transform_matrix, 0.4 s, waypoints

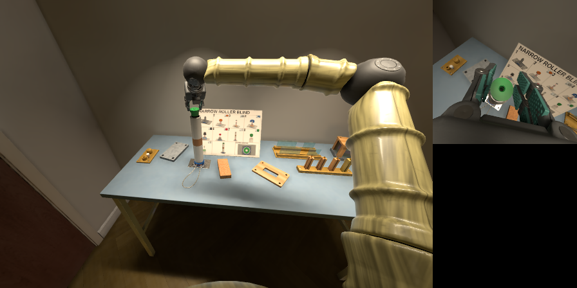R 834 -42 379, 71 5 -71, 6 -100 -1, 45. Head -11 34. Camera 137 -17 610, 81 -16 -56, -19 -98 0
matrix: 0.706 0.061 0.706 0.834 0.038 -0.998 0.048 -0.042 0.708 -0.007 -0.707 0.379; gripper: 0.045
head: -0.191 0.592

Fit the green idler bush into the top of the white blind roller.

matrix: 0.705 0.061 0.706 0.832 0.038 -0.998 0.048 -0.042 0.708 -0.007 -0.706 0.367; gripper: 0.036
